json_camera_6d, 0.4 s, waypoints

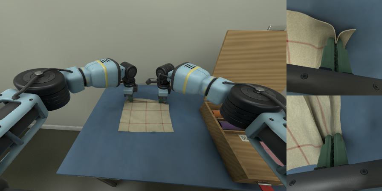R 110 37 611, 1 74 68, 8 -67 73, 3. L -79 26 623, 0 74 67, 8 -67 74, 3. Base. Head 5 42. Camera 449, 0 -74 -67
{"right": {"position": [0.110, 0.037, 0.611], "rotation": [-0.997, -0.050, 0.063, 0.080, -0.674, 0.734], "gripper": 0.003}, "left": {"position": [-0.079, 0.026, 0.623], "rotation": [-0.997, -0.057, 0.057, 0.081, -0.669, 0.739], "gripper": 0.003}, "base": [0.000, 0.000, 0.000], "head": [0.086, 0.732]}

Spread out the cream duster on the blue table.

{"right": {"position": [0.111, 0.033, 0.607], "rotation": [-0.997, -0.048, 0.064, 0.080, -0.670, 0.738], "gripper": 0.005}, "left": {"position": [-0.080, 0.024, 0.620], "rotation": [-0.997, -0.058, 0.058, 0.081, -0.661, 0.746], "gripper": 0.005}, "base": [0.000, 0.000, 0.000], "head": [0.084, 0.732]}
